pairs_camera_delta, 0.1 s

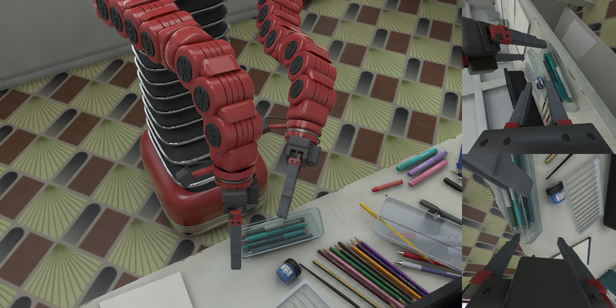R 7 167 793, 1 89 46, 4 46 -89, 80. L 97 108 812, -26 95 -18, 15 22 96, 28. Camera 757, 0 -65 -76

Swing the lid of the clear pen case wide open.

R: position x=+1 y=+2 z=+0 rotation rx=-0.2 ry=-0.1 rz=-0.2 | L: position x=+18 y=+10 z=-22 rotation rx=+0.4 ry=-0.4 rz=-0.6
